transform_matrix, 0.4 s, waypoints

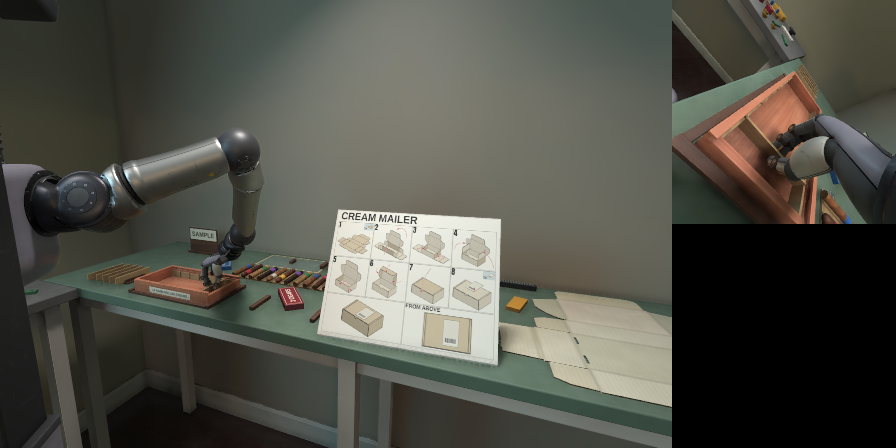R 378 -295 27, 7 5 -100, 50 86 8, 7, tips 13 30 104, 20 49 105, 5 49 105, -8 34 52. Base. Camera -627 -513 411, 97 -14 -20, -14 -99 1
matrix: -0.862 0.502 0.065 0.378 0.505 0.861 0.051 -0.295 -0.031 0.077 -0.997 0.027; gripper: 0.007; thumb: 0.013 0.030 0.104; index: 0.020 0.049 0.105; middle: 0.005 0.049 0.105; ring: -0.008 0.034 0.052
base: 0.000 0.000 0.000

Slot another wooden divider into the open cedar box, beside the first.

matrix: -0.862 0.502 0.063 0.382 0.505 0.862 0.048 -0.287 -0.030 0.073 -0.997 0.065; gripper: 0.011; thumb: 0.013 0.028 0.104; index: 0.020 0.051 0.105; middle: 0.005 0.052 0.105; ring: -0.008 0.034 0.055
